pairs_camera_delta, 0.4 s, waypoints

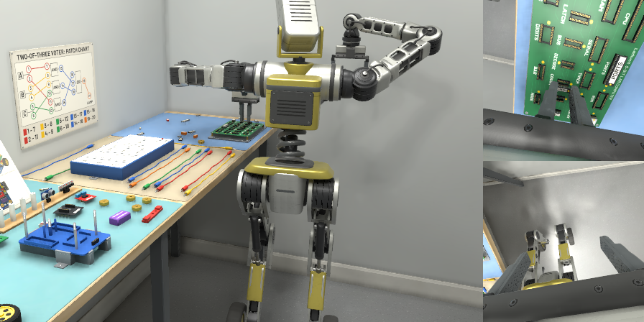R 418 -327 1947, -1 95 30, 98 7 -20, 110. L 17 -183 2155, -2 95 31, -95 -11 30, 19. Base. Camera 536, 2 -95 -30

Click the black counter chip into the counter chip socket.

R: position x=+0 y=+0 z=+0 | L: position x=+0 y=+8 z=+3 rotation rx=-0.1 ry=+0.0 rz=+0.1 grip=-19 | base forward=+0 left=+0 turn_left=+0.0
